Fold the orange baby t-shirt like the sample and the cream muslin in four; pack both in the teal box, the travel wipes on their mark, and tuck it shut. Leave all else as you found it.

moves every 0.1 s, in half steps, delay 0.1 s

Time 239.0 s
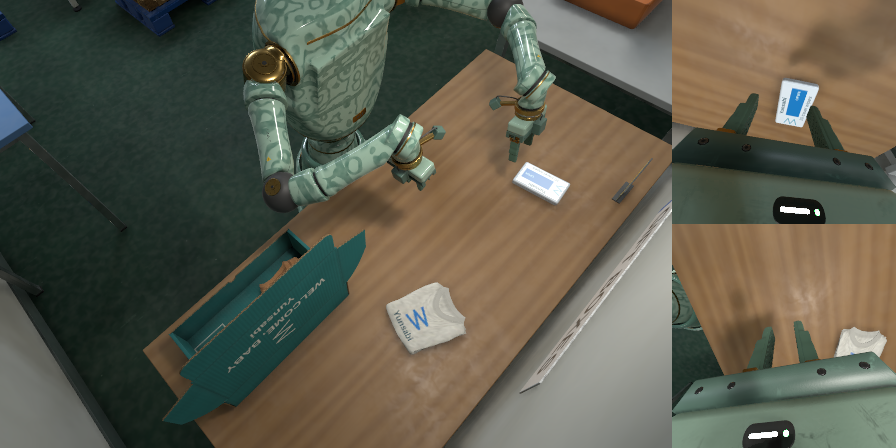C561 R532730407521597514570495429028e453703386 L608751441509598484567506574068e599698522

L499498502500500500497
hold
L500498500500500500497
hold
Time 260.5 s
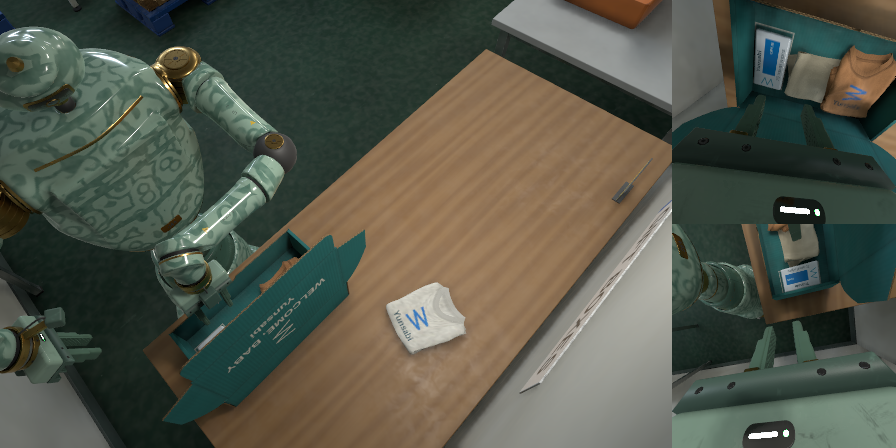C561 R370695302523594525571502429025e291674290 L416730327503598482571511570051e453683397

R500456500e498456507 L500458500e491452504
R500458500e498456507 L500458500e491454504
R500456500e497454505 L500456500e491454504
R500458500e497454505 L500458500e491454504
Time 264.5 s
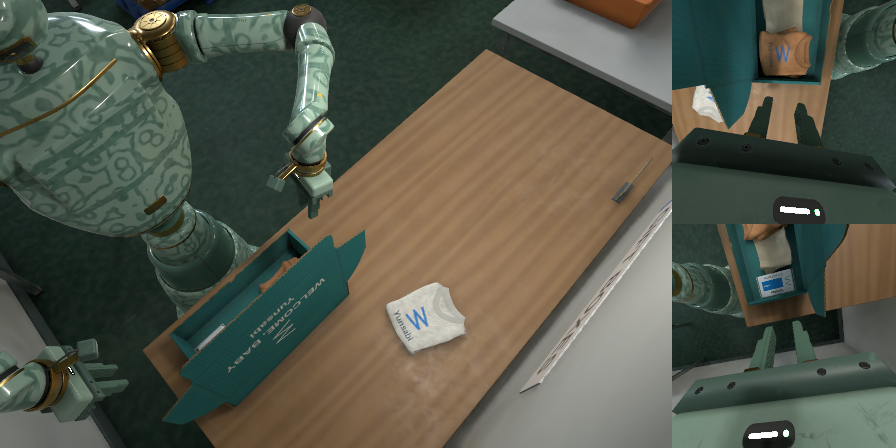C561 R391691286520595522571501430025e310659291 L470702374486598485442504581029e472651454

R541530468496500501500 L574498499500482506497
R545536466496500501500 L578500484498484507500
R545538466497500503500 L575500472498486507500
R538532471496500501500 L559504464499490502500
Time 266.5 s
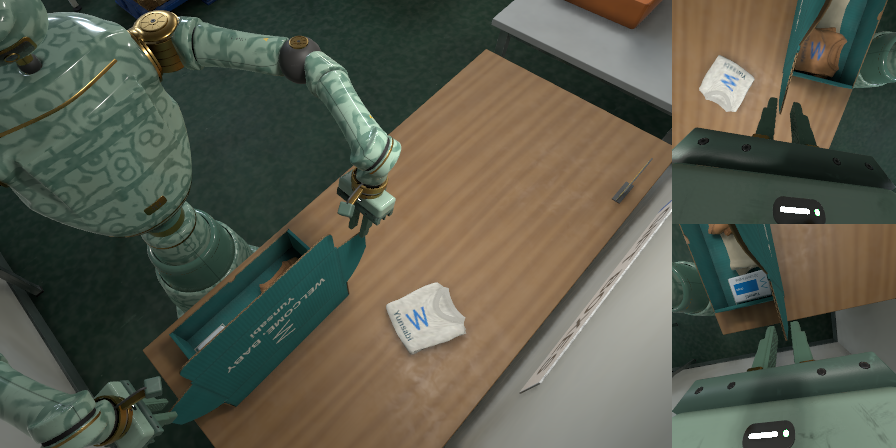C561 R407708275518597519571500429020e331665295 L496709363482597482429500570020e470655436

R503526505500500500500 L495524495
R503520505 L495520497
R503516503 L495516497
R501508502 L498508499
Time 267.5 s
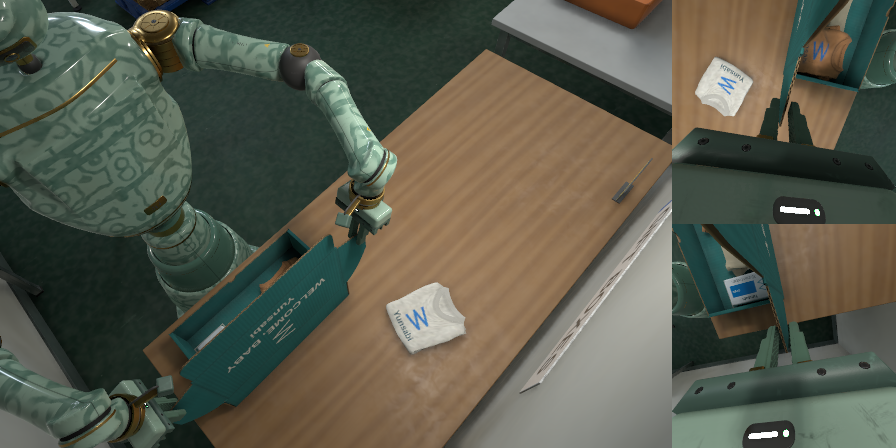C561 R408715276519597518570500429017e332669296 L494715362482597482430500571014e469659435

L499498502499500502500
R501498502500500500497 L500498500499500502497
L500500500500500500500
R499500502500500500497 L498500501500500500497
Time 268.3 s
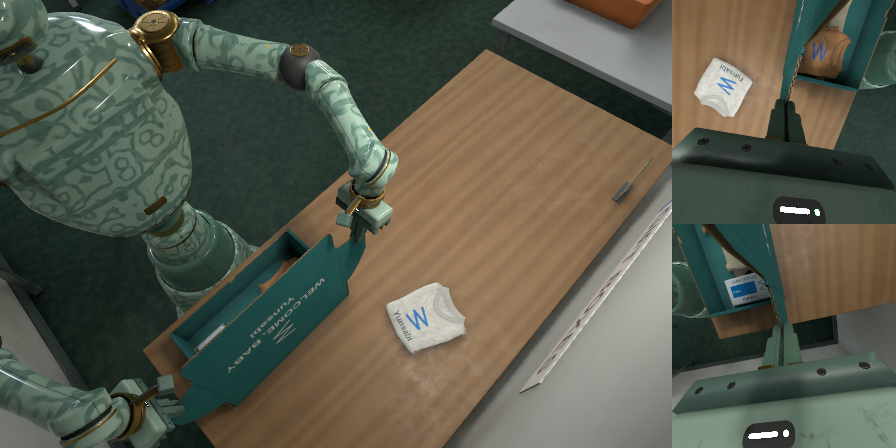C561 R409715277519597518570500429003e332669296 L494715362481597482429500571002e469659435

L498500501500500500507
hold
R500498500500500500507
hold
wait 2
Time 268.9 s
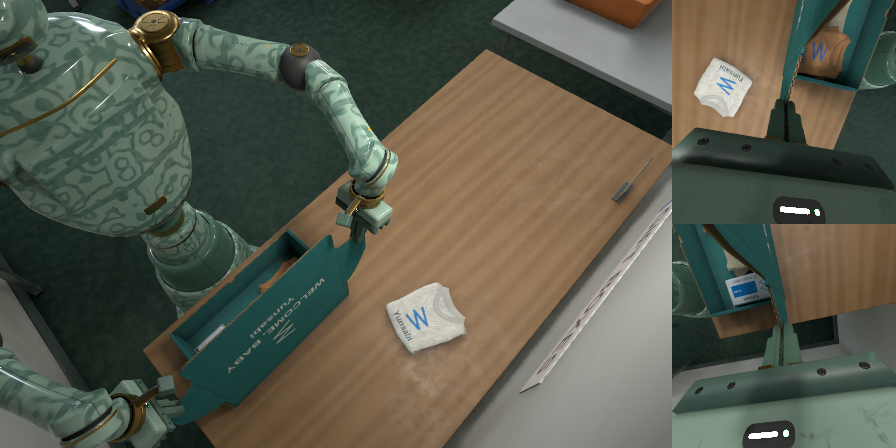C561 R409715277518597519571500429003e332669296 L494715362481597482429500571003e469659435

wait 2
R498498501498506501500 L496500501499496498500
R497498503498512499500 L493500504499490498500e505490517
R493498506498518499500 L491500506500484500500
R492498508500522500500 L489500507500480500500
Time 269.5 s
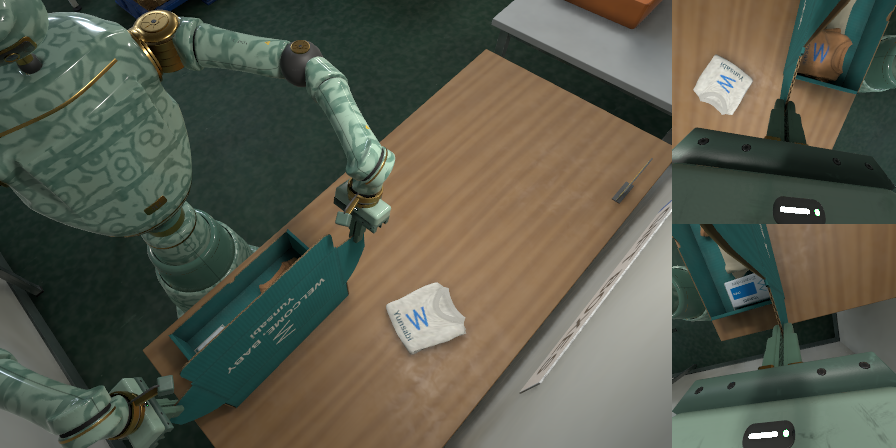C561 R408715277520597516566499425003e331669296 L493715362483597480426500567003e470658436

R492498510500526500500 L489500507500476500500
R493498512500528500500 L488500509500472500500
R491498515500532500500 L486500510500468500500
R492498517502534499500 L486500508501466502500
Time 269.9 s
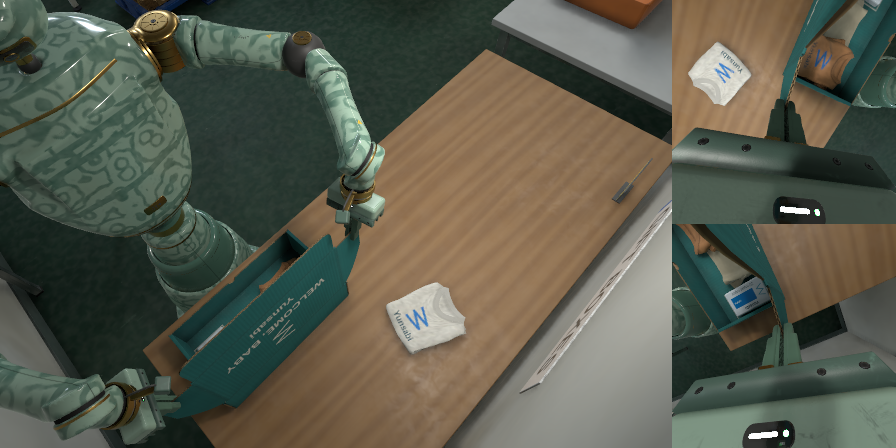C561 R406715279522597512551499414003e326670294 L491715364487597477414501552003e471657442

R494498516501532498500 L485500506501468502500
R496498516499532498500 L485500506501466502500
R498498517500532500500 L483500507500466500500
R499498519500532500500 L483500505500466500500
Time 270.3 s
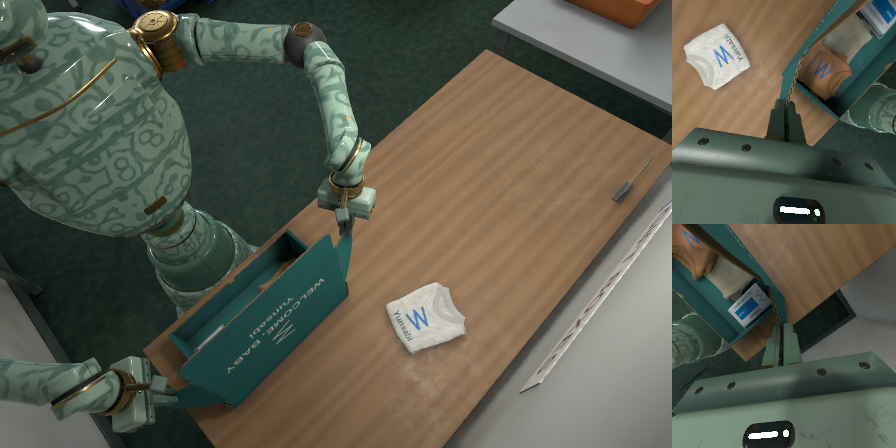C561 R405715282525597506528499404003e321670293 L488715365493597475404501529003e472656447

R498498517499532498500 L484500502501468502500
R500498516501532498500 L484500502501468502500
R501498518501532498500 L484500500498468501500
R503498518500532500500 L484500500498468501500
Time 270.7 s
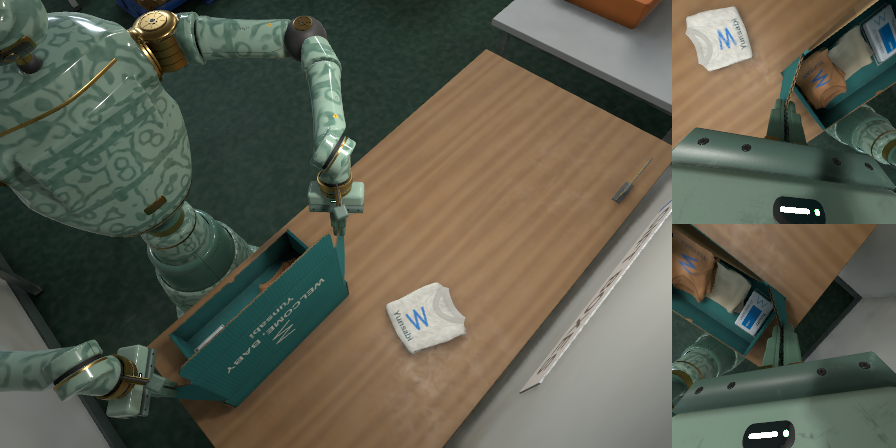C561 R404715285526597501504500400003e318669293 L485715366499597474400501505003e472654450

R503498518500532500500 L483500498500468500500
R505498517500532500500 L485500498501468502500
R505498517499532498500 L484500496501468502500
R507498517499532498500 L484500496500468500500
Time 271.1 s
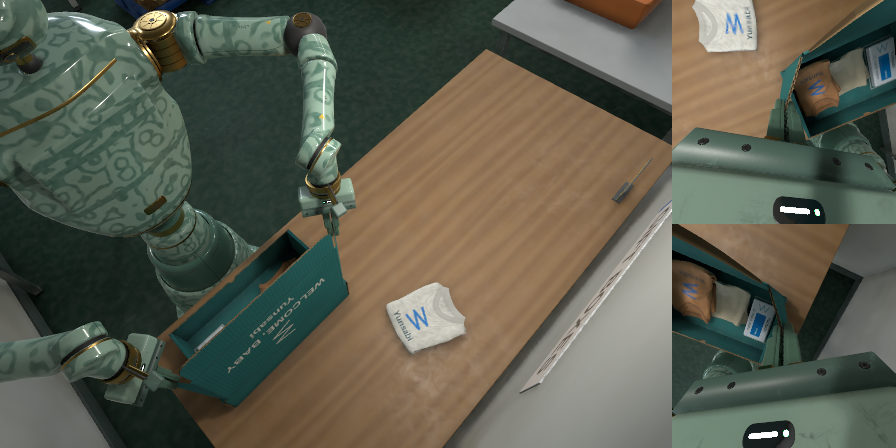C561 R405715289525597494479499402003e318668293 L481715366505597474402500481003e472653451

R507498517501532498500 L484500496500468500500
R508498516500530500500 L486500493500468500500e499486488
R508498516500530500500 L486500493500468500500e498482486
R508498516500532500500 L486500493500468500500
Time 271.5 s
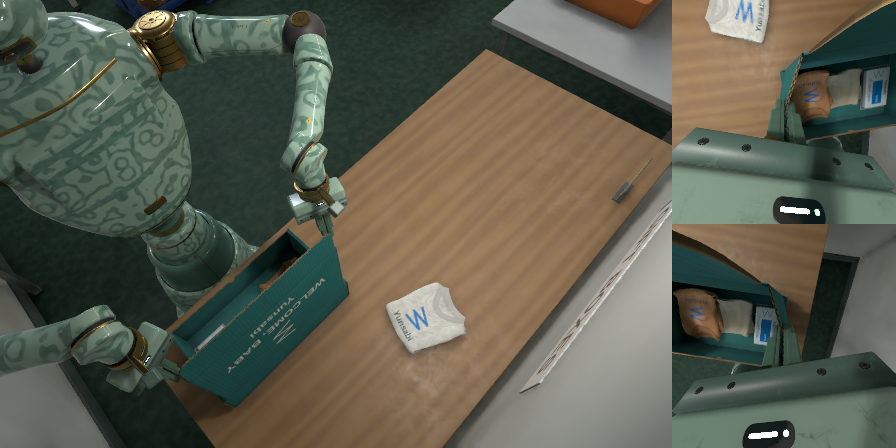C561 R406715292523597488456499410003e320667293 L478715365512596476409501458003e472651449

R510498516499532498500 L485500491501468502500
R512498515499530498500 L487500491501468502500
R512498515499530498500 L487500491500468500500
R510498514499530498500 L485502491498470499500
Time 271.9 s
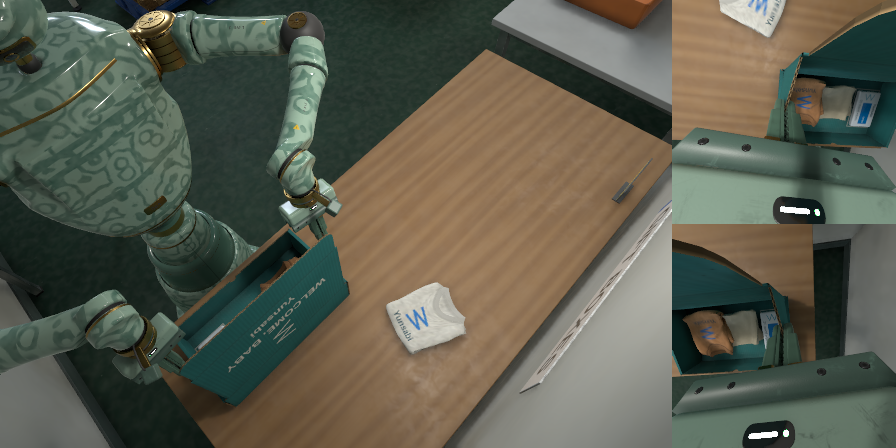C561 R408715295520596483436500423003e324666293 L475715363517597480422500437003e471648445

R508500514497528497500 L486502493496472499500
R506500515497524497500 L487502497496476499500
R504500514497518495500 L487504499495480497500
R502502514497514495500 L488504501495486497500
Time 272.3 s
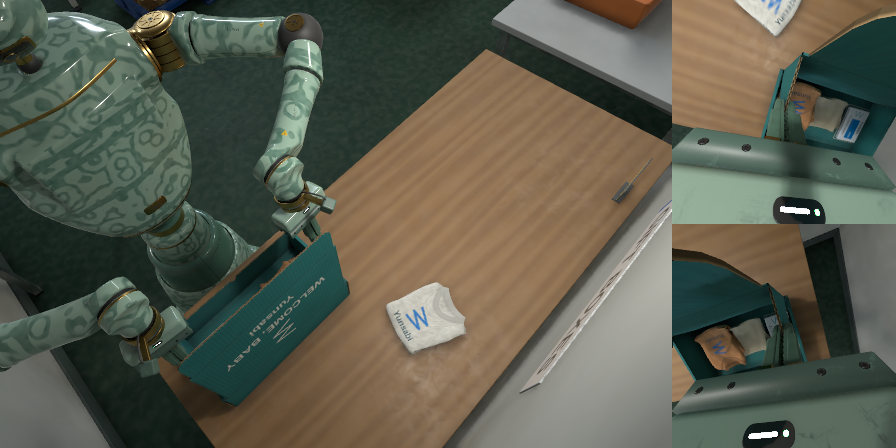C561 R409715298518596477421500438003e327664294 L473716362522596481437500423003e471646442

R499502511497508495500 L490504503495492497500
R498500509497504497500 L493504504497494497500
R500500506498502499500
hold
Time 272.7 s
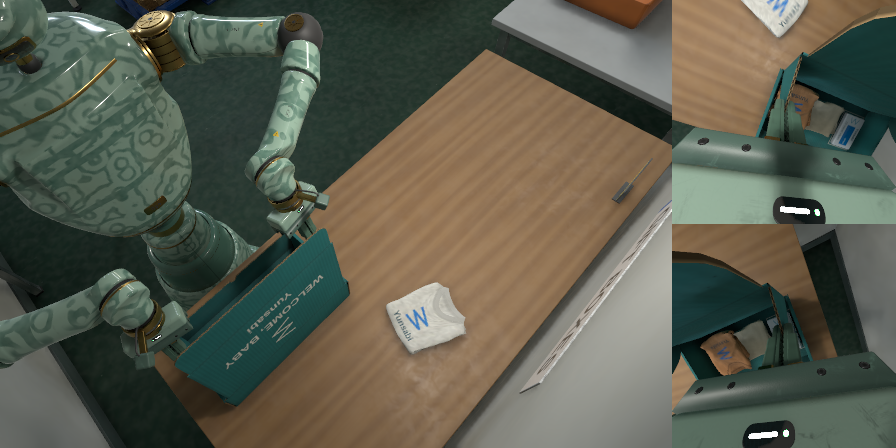C561 R408716299520594474417501444003e327665294 L471716362526594480442499419003e471646441

hold
R500500506498498499500 L499504502498500501500
R496500509495496497500 L495506505496500499500
R493504514492496494500 L490510511493500496500
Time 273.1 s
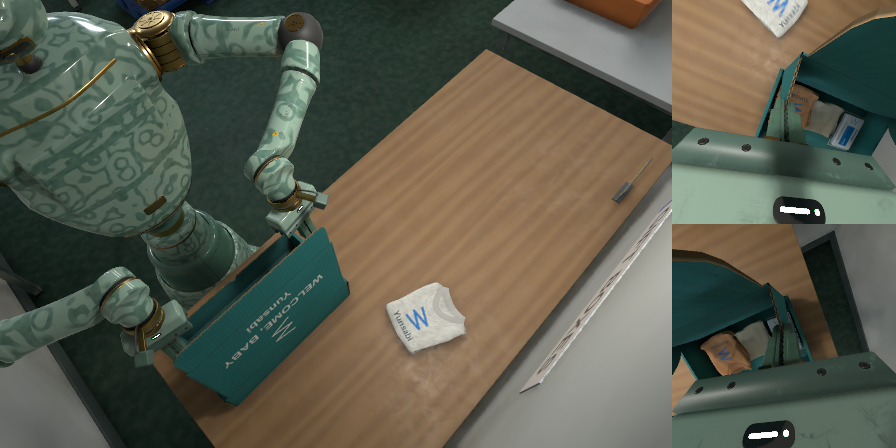C561 R408716300520594472417501444003e327665294 L471717362527594479442499419003e471646442

R488508518489496490500 L486512516490500492500
R485512521489498488500 L482516519487500489500
R483514521486498487500 L480520520486500487500
R481518522484498486500 L479522522486500485500
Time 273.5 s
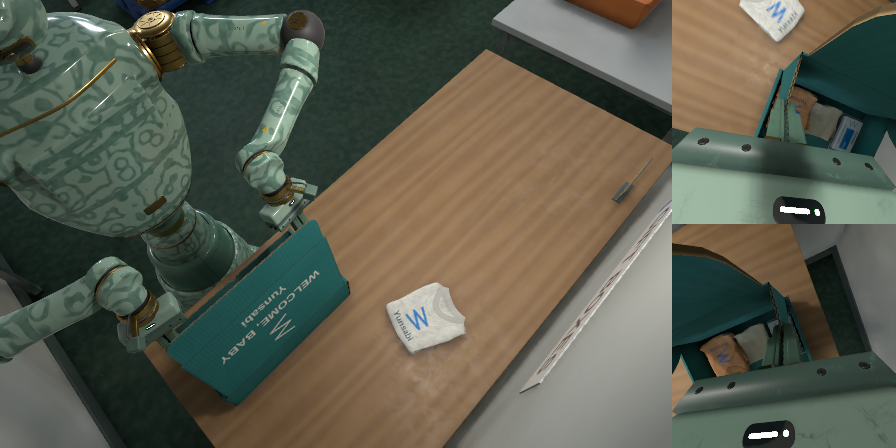C561 R405718303528589465418503443003e323667293 L468719366534589471442496419003e471648446

R481520524484498486500 L479524522484500486500
R479522522484496486500 L479526522484502486500
R481524522484496486500 L481528522486502485500
R481526522484496486500 L481530522486502485500
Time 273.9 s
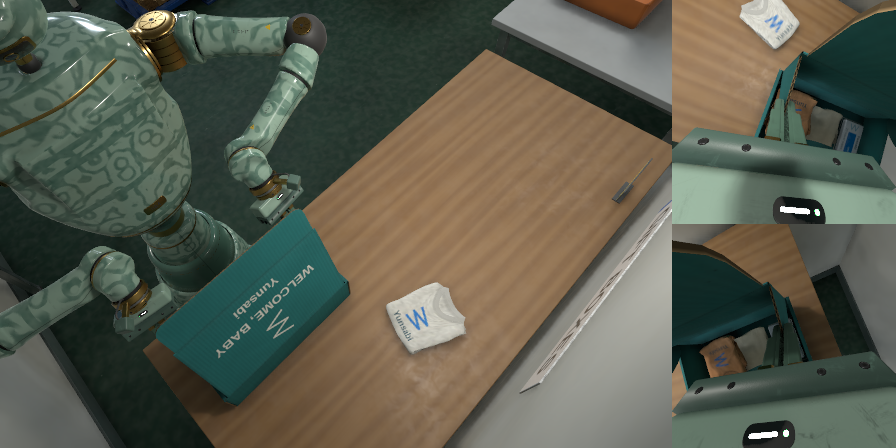C561 R400722308539580455419506442003e318672294 L463723370545580461441494419003e472653450

R482526519484496486500 L482530519486502485500
R484528517482496486500 L484530519485504483500
R484530517482494486500 L484530519485504483500e496538507
R483532515480494489500 L486532518485504483500e494542508
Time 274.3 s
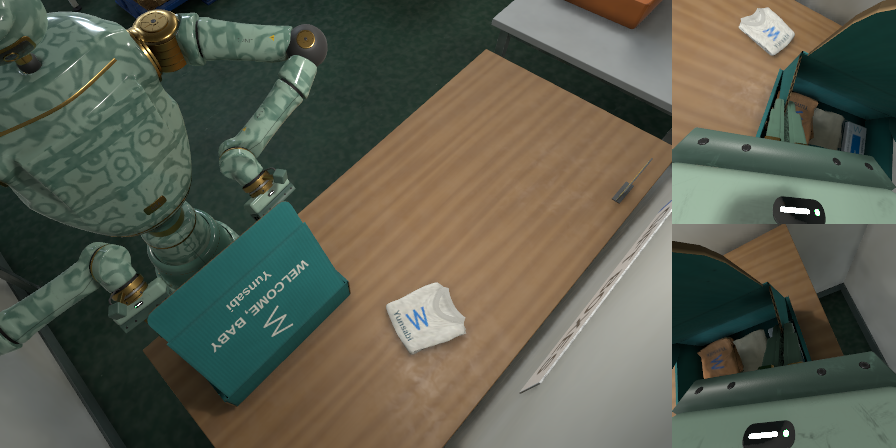C561 R396727312548569446421508440003e314679295 L459728374554569452439492421003e471662453

R485532514480494489500 L486532516485504483500e489554513
R487532512482496486500 L487534514485504483500e487562520
R487532512482496486500 L489534513485504483500e481564524
R486532510480494489500 L489532513487504483500e481560524
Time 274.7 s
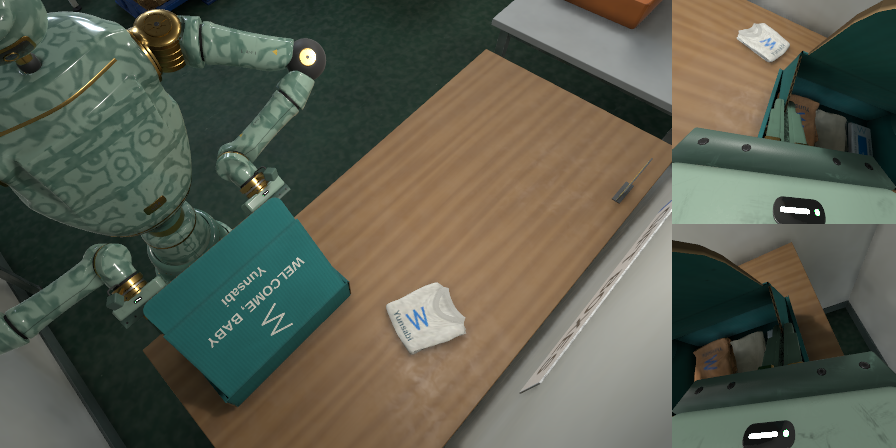C561 R393734314557555439423508436003e310687298 L456735378561556443436492424003e469673456

R488530509481496491500 L491530513487504483500e481548515
R492528508485496491500 L490528511490504486500e483542513
R494526508487498491500 L492524508491502488500e481540515
R495522505490498492500 L493520506494502491500e484530510
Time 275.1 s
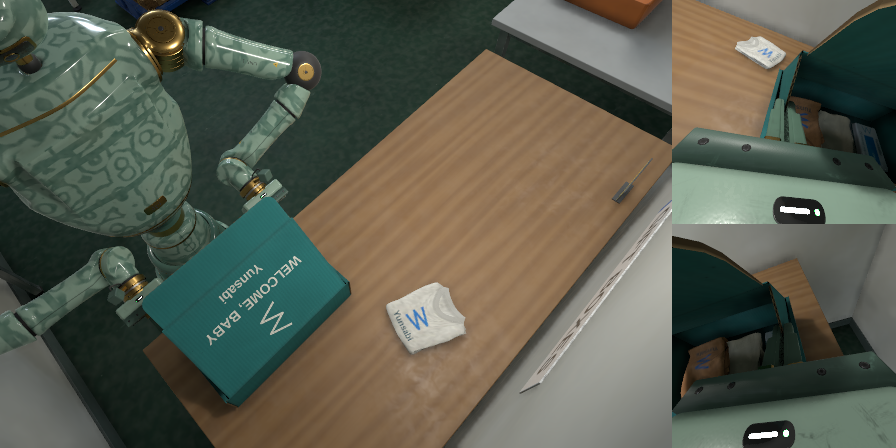C561 R390740316563542434426506433003e309692301 L455741380565542437433493426003e465684459

R495516505493498496500 L497516503494502493500
R499510502496498499500
L498504501499502498500
L500500500
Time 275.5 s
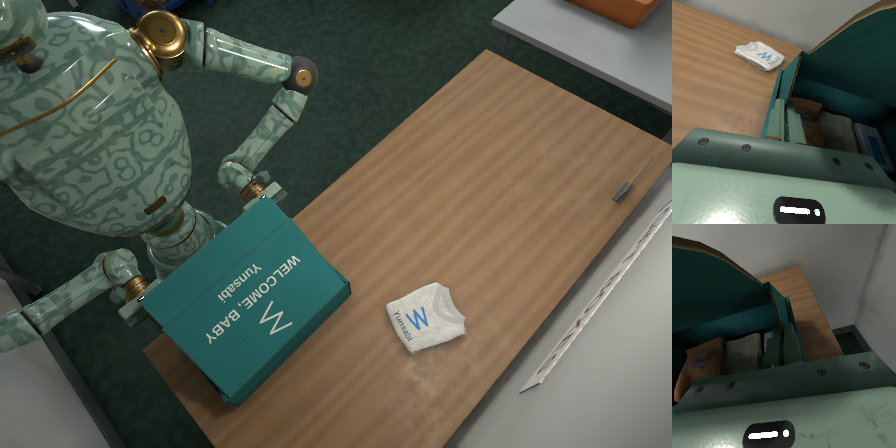C561 R389743317565536433427506432003e308695303 L454744381567537435433493426003e463689461

hold
L500498500502502499510
L500498500502502499507
L502498499503504497500
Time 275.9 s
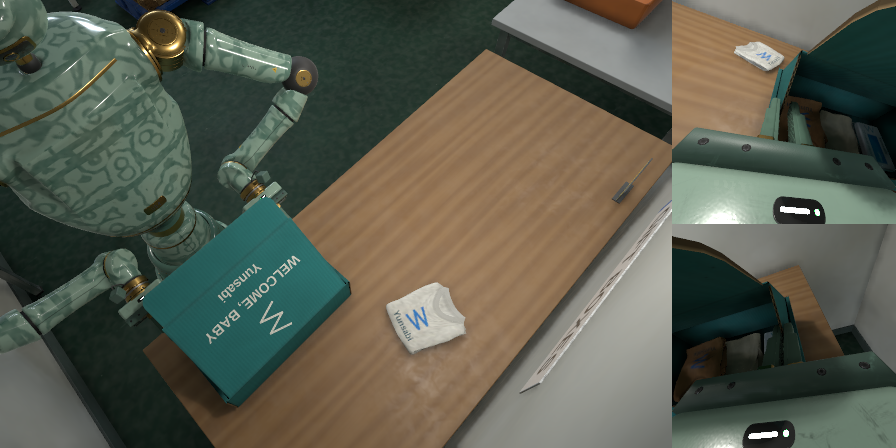C561 R389743317565536433427506432003e308695303 L454744381567537435432494427013e463689461

L502498501505504497500
L502500501503504495500
L502506501496504491500
L502510499488502485500e484530508
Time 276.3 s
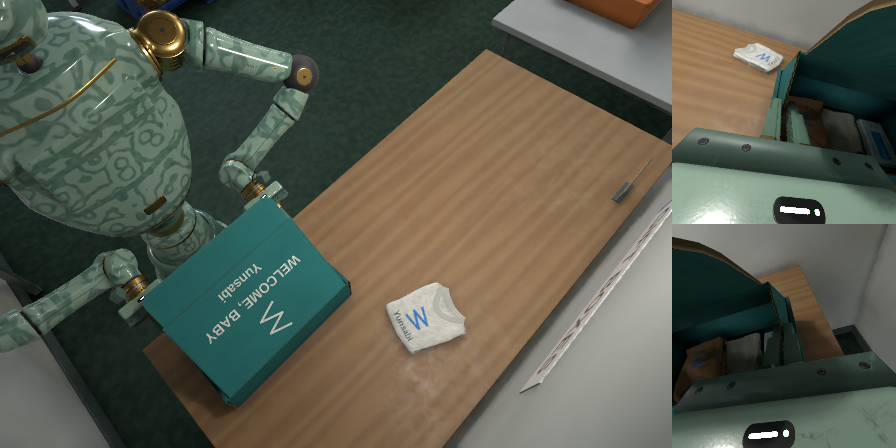C561 R389743317565536433427506432003e308695303 L454744381566536434430498429009e463688461

L503516497483500482500e475544507
R500500500 L503520497478500479500e469548502
L501518498478500479500e467546500
L501516498480500480500
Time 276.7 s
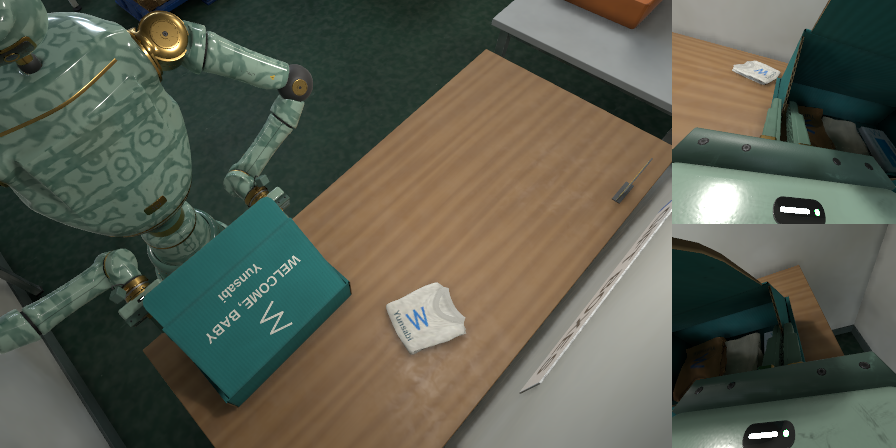C561 R389743317565536433427505432003e308696303 L455747381570516430429499429009e459696462

L501514498484500486500
L501510498489500488500
hold
L500500500498500499500
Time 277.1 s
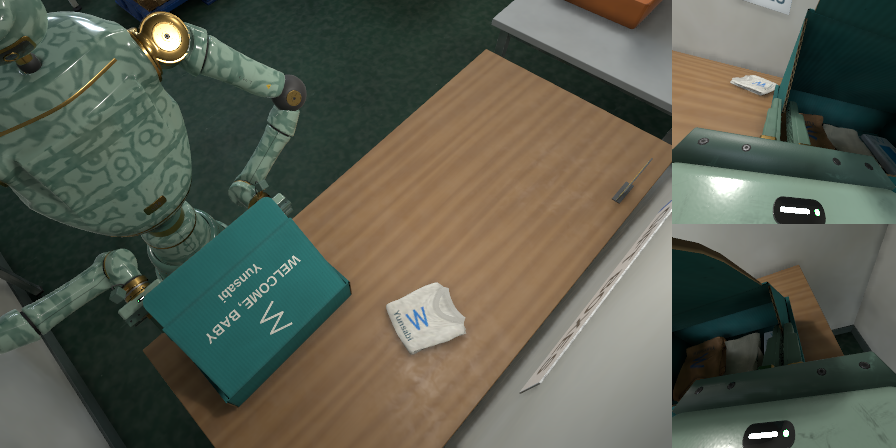C561 R389743317565536433427505432003e308695303 L456750381571502429429499429009e453702461

hold
hold
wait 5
L500500500500500500497
hold
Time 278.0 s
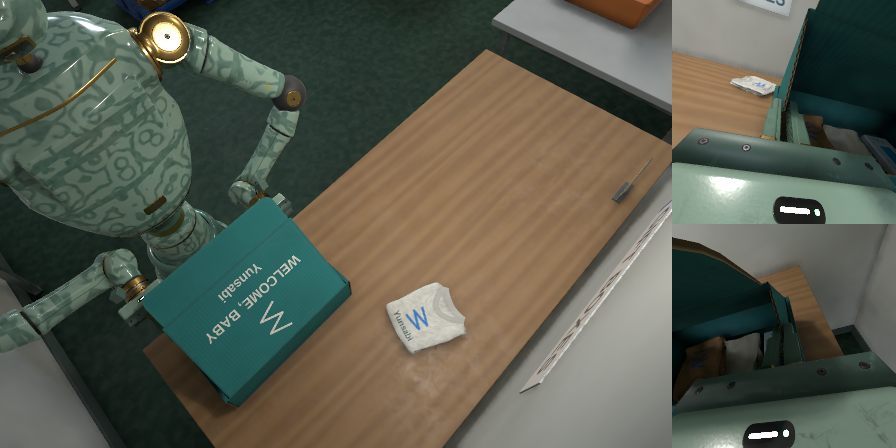C561 R389743317565536433427505432003e308695303 L456750381571501429429499429009e453703461

L500500500500498500497
hold
hold
L498500499500502500507
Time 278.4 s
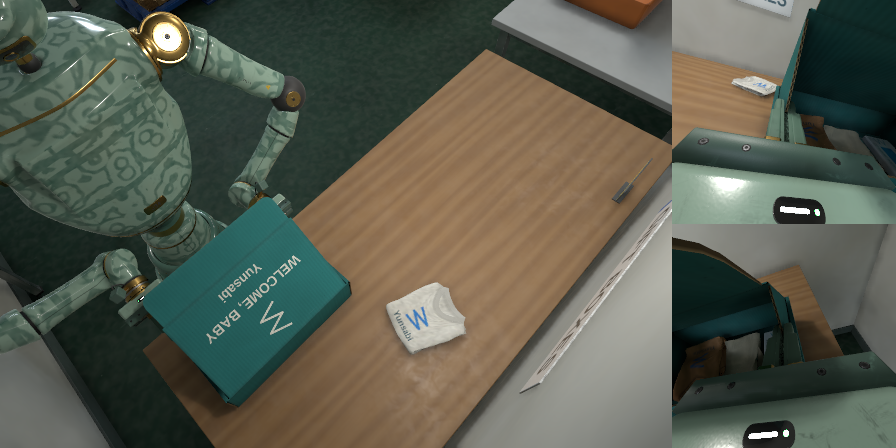C561 R389743317565536433427505432003e308695303 L456750381571501430430499428002e453703461

hold
hold
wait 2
R500502500501500502510
hold
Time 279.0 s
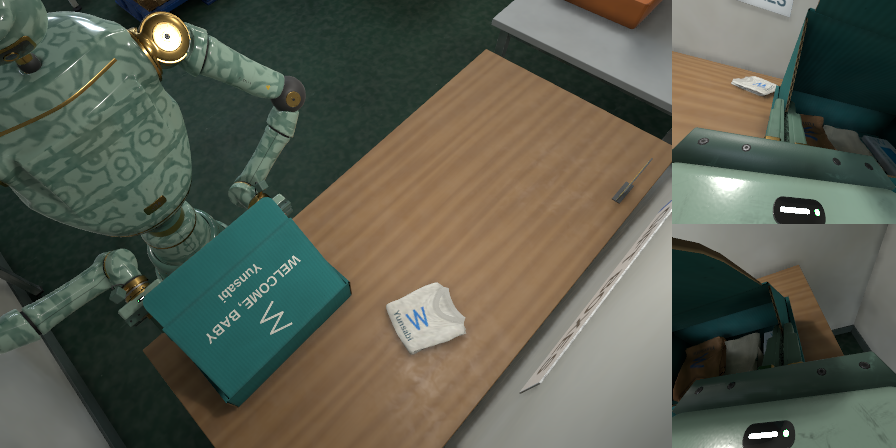C561 R389743317565536433427505432003e308695303 L456750381571501430430499429003e453703461

R499502498499498504500
R499500498497496505500
R499500498
L500500500
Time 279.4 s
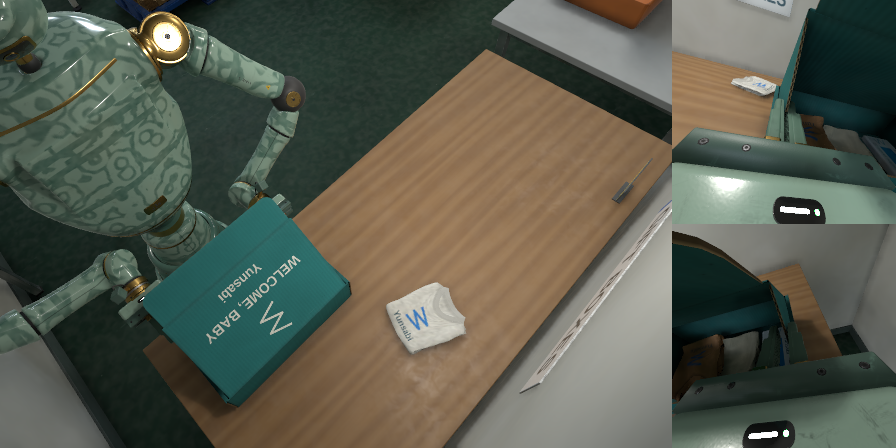C561 R389743317565537433428503431013e309695303 L456750381571501430430499429003e453703461

hold
hold
R488492511
R475486523498500501500
R465482532e483508505
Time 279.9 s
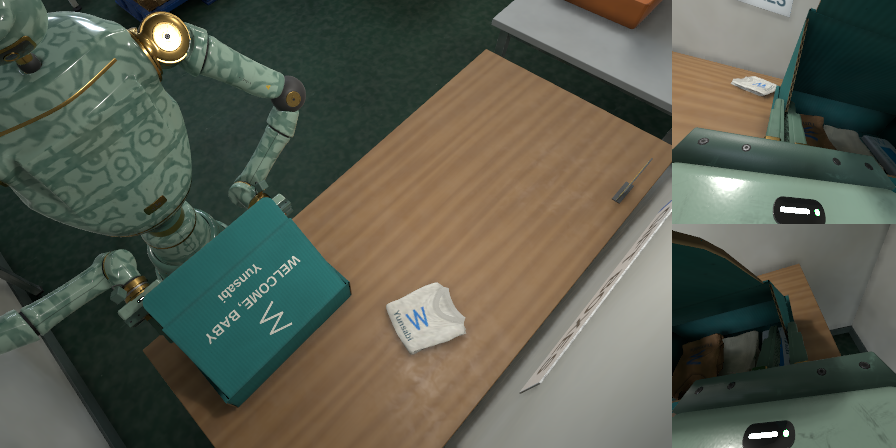C561 R388743317565537434428502431013e308695303 L456750381571501430430499429003e453703461

R463480531498498501500
R460486504503496505500
R458494474509494510503
R456498452512492513500
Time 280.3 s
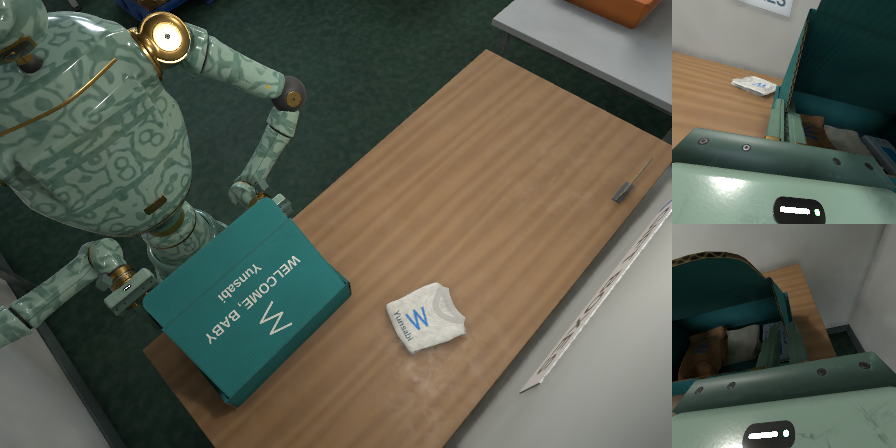C561 R380739322565539435429501430013e302694303 L456750381571501430430499429003e453703461

R456498443511490518500e442410468
R465494447510488524500e452408473
R479490452510488529500
R490488455508486529500
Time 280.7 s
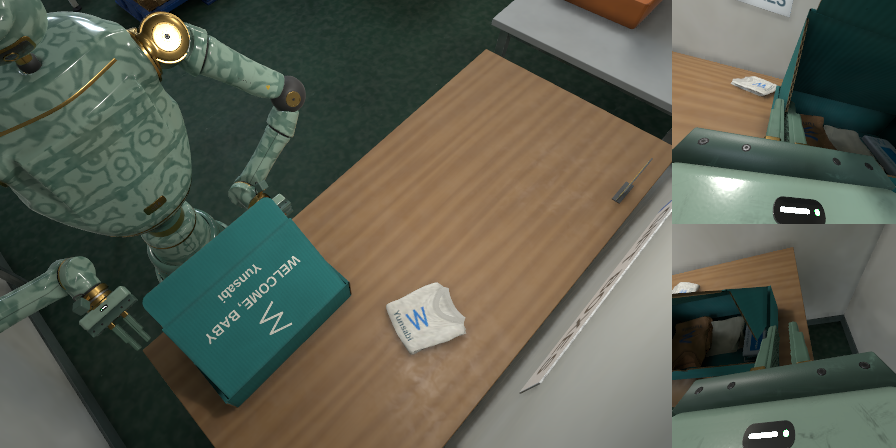C561 R372738311564552443434498424016e291677296 L456750381571501430430499429003e453703461

R498484459508484529503
R503482466506484530500
R507480471505482528500
R510478475505480528500
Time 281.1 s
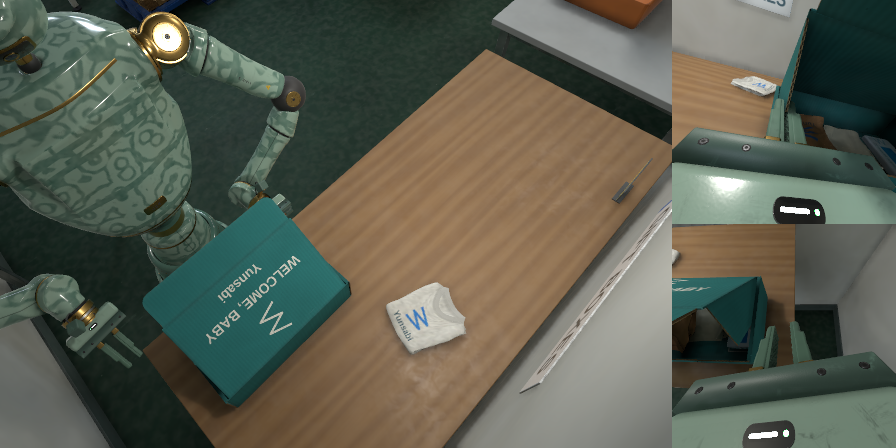C561 R371736303558566452443490418019e285663295 L456750381571501430430499429003e453703461

R510476477503478526503e493468498
R511474479503478526500
R510472483503478526500
R511472487502476524500
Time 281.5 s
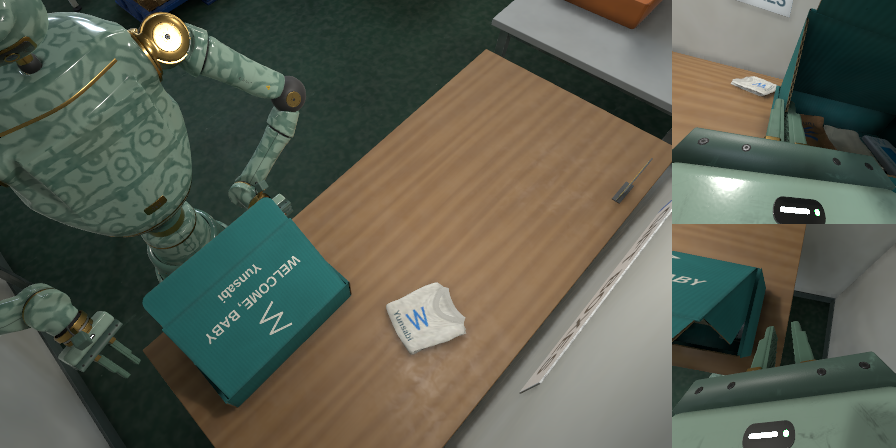C561 R373730297549579464462482409022e284656294 L456750381571501430430499429003e453703461

R510472491502474522505
R511472495501474520500
R512470497501472520503e514480496
R513470501503472520500e515482496
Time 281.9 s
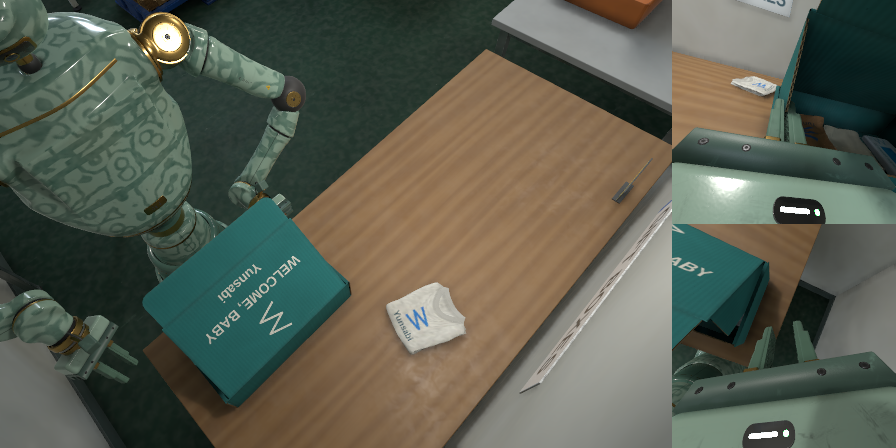C561 R375724295541587473482478404027e287648293 L456750381571501430430499429003e453703461

R516470504503472520503
R518470506501472518500
R517470508501472518503
R516472512503472518500
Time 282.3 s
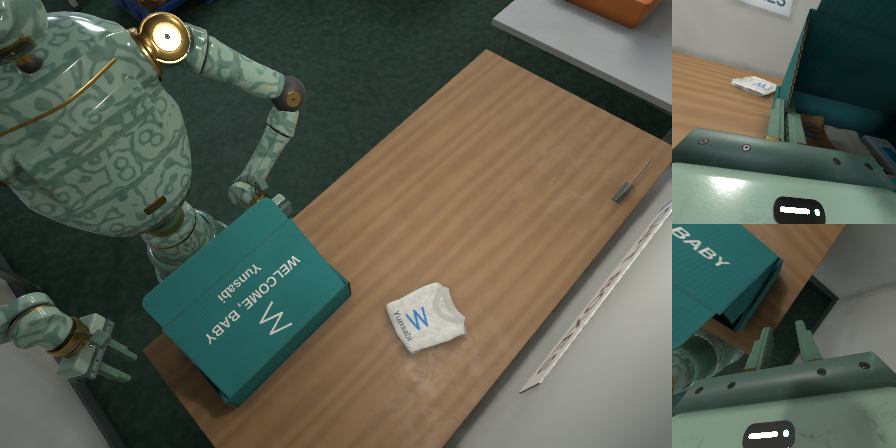C561 R379717295533593482506479402033e292644293 L456750381571501430430499429003e453703461

R519474516503472518503
R520476522500472516500
R525478531500472515504
R533478547499472513500
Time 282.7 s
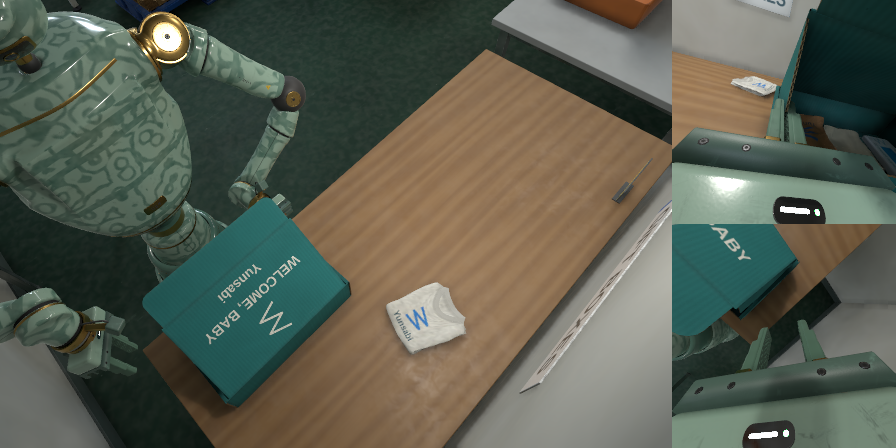C561 R383712299523597489529482406039e301638292 L456750381571501430430499429003e453703461

R542478559499472513503
R549480570499470511500
R551484576499470511504
R553486577499472511500
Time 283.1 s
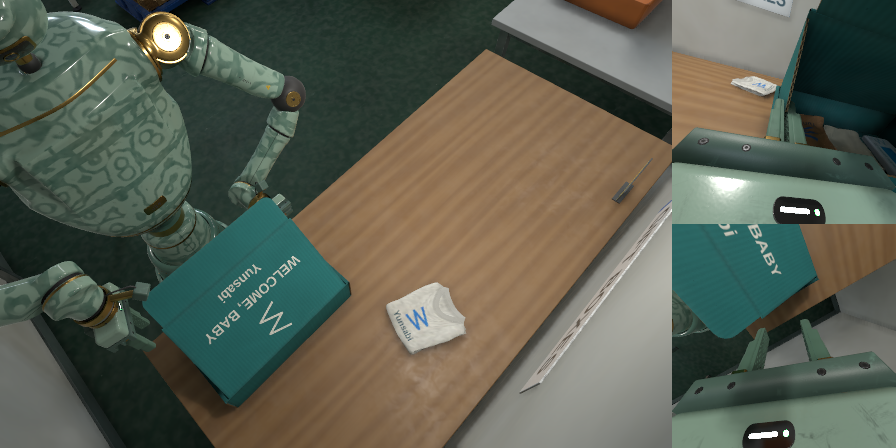C561 R390708309517598492548485413046e315633293 L456750381571501430430499429003e453703461

R553490577501474510500
R552494573500480508500e585482531
R548498566499488504503
R547500562
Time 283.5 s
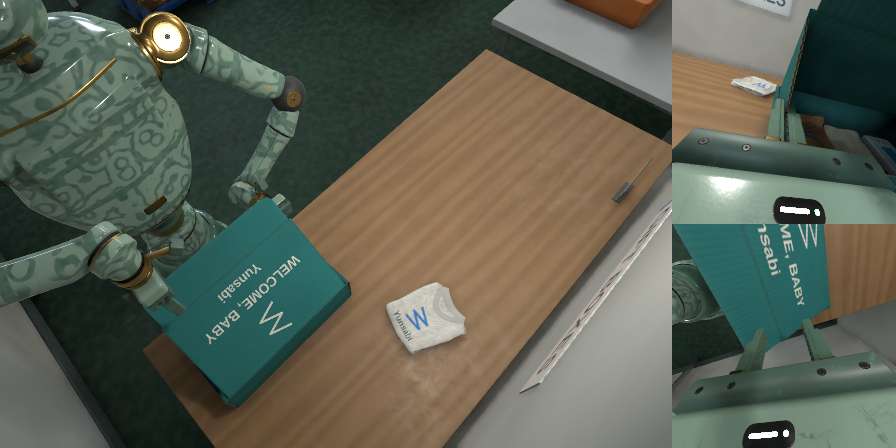C561 R403705327510599495567489426050e335629299 L456750381571501430430499429003e453703461

R547500562500498500500
R548500564
R548502564501498502503
R548504564
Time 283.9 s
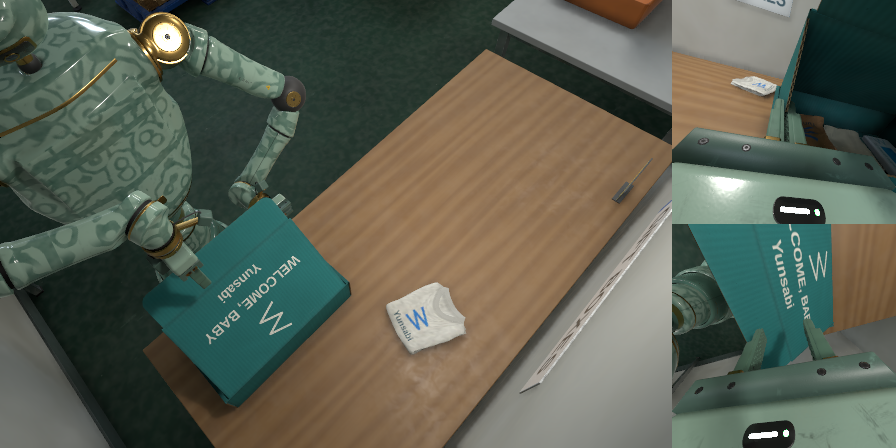C561 R413705341509599494569490428053e350628307 L456750381571501430430499429003e453703461

R550506563
R550508563500500500500
R549510562498498501500
R545510554498498501500
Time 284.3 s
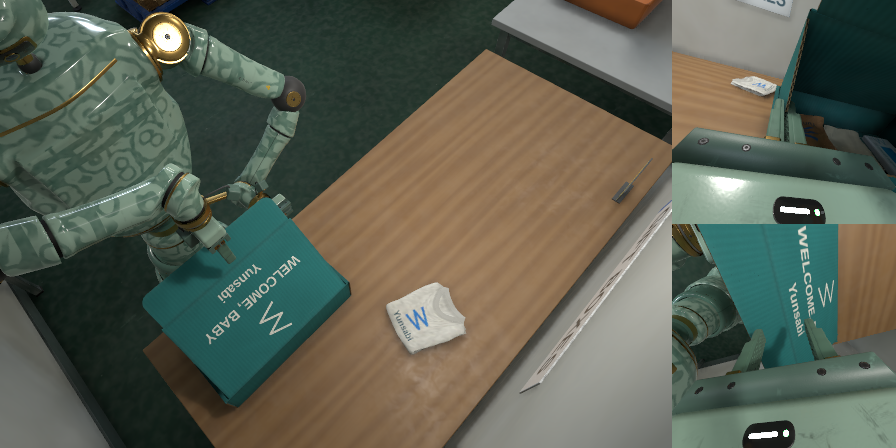C561 R423707355507600494569491428056e363629318 L456750381571501430430499429003e453703461

R537510546500498500503
R528510536
R521508525500500500500
hold
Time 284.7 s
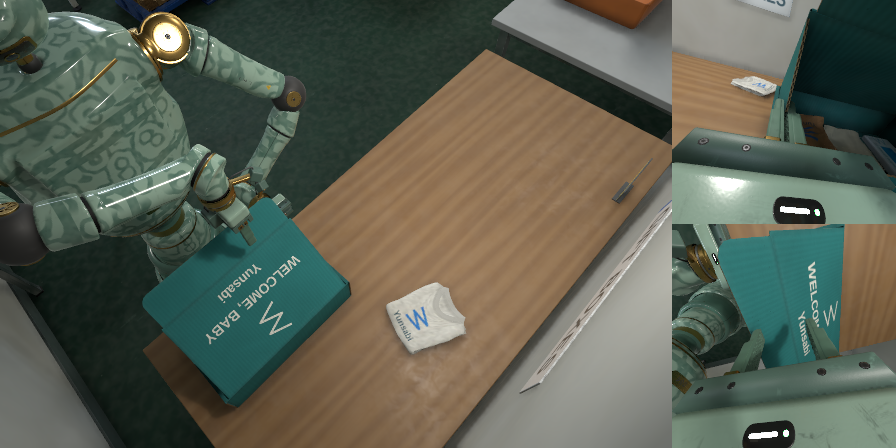C561 R432709366506600494570491429059e372632328 L456750381571501430430499429003e453703461

R503500503
hold
hold
hold
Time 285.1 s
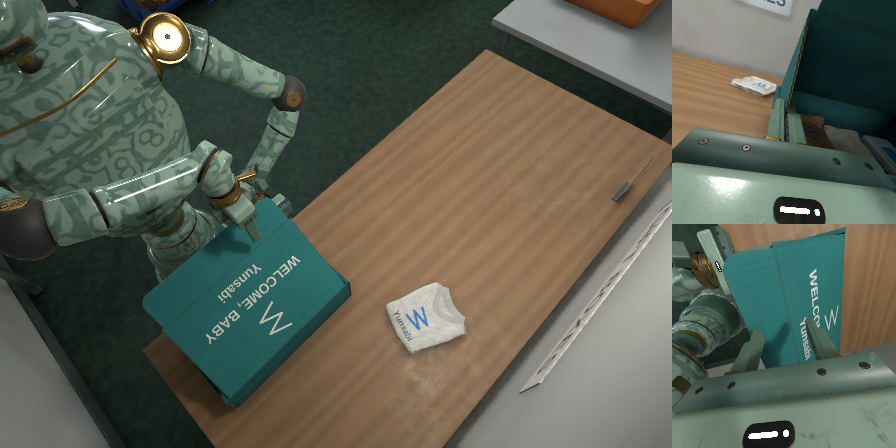C561 R433710367506600493570491429059e374633330 L456750381571501430430499429003e453703461

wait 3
R498498499
hold
hold
R500500500
hold
R500502500
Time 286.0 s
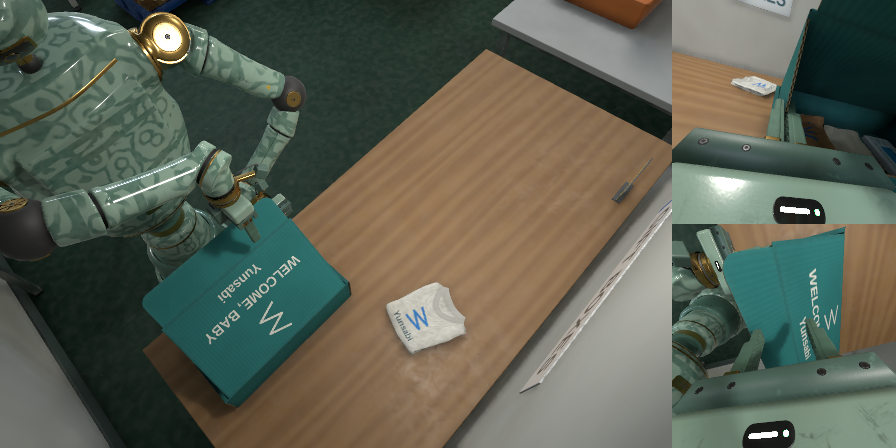C561 R433710367506600493570491429059e373633329 L456750381571501430430499429003e453703461

R501508498
R505514495
R503518497
R502518499
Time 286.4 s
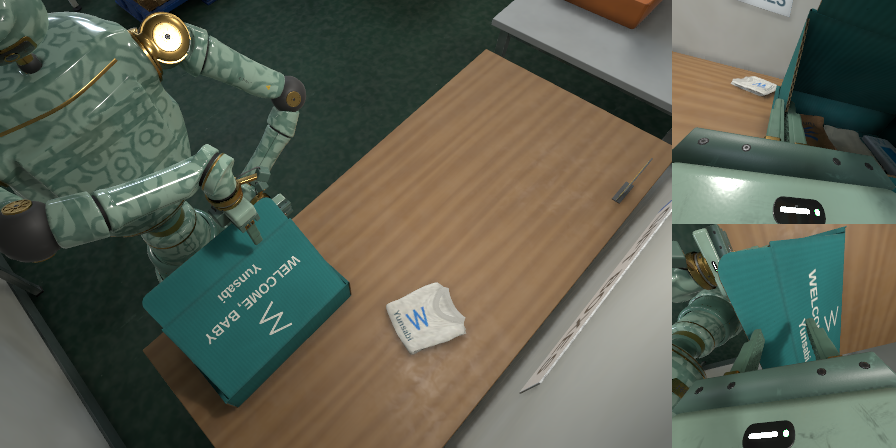C561 R434712366506600493570491429059e374635329 L456750381571501430430499429003e453703461

R500518500
R498516501502500499503
R496514501
R497514503500500500503
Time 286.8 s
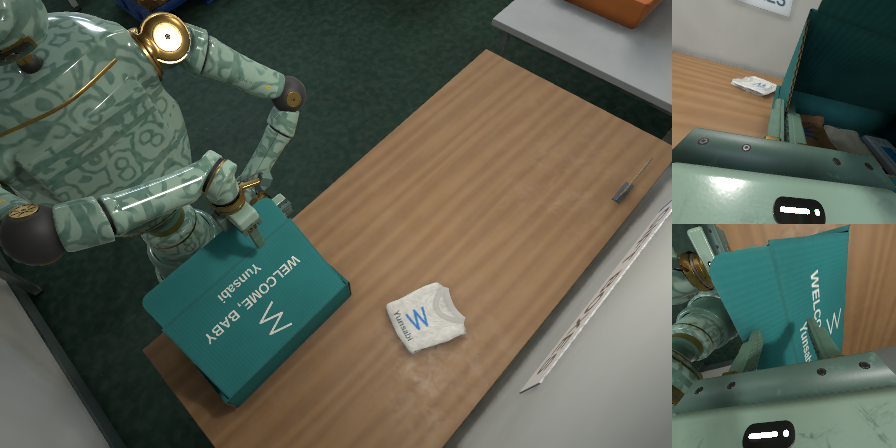C561 R434715367506600494570492429062e374637329 L456750381571501430430499429003e453703461

R497518503
R497520503498500499503
R498522501
R498522501498500499503e503502505
